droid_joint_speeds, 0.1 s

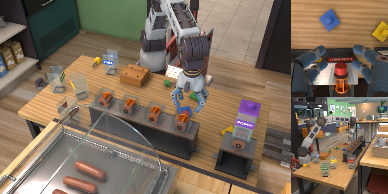R joints -41 32 65 3 87 -56, 774 415 146, -9 -2 -100, -12 99 -1, 55, tips 18 -36 147, 18 35 147, -18 35 147, -18 -35 147. Torso joints 165. Base. Camera 1538 699 865, -65 -40 -65, -52 86 -1

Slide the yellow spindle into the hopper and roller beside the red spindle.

[0.15, -0.46, 0.72, -0.01, -0.26, -0.16, 0.58, 0.000, 0.000, 0.000, 0.000, 0.000, 0.000, 0.000, 0.000, 0.000, 0.000, 0.000, 0.000, 0.000, 0.000, 0.000, 0.00]
